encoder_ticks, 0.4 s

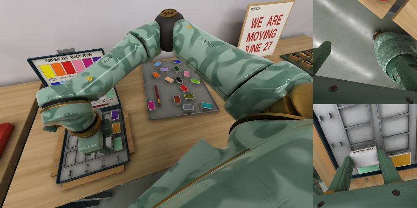R joints 105 13 -100 115 -120 97 5, 371 -2 47, -1 -1 -100, 93 -38 0, 43. L joints 29 132 -17 131 148 -81 44, 324 404 193, 0 0 -100, 0 -100 0, 110. Torso joints 249. Base. Head -39 53. Camera 162 -46 436, 47 -38 -80, -63 -78 0
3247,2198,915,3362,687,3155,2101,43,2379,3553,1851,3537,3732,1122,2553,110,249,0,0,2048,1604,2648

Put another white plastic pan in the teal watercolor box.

3240,2196,910,3361,678,3149,2108,30,2380,3552,1851,3537,3733,1122,2552,110,249,0,0,2048,1606,2648
